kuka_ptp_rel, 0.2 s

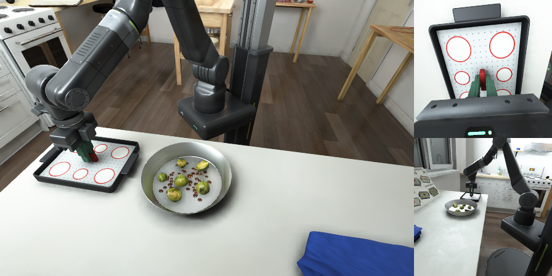R joints -23 43 77 0 60 65, 586 151 836, 0 0 -100, -67 -74 0, 12. Torso joints 357. Camera 531 680 1280, -42 -62 -66, -84 54 3

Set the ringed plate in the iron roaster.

PTP_REL {A1 -0.01, A2 -0.18, A3 -0.05, A4 -0.10, A5 0.16, A6 0.05}
GRIP(29.6)
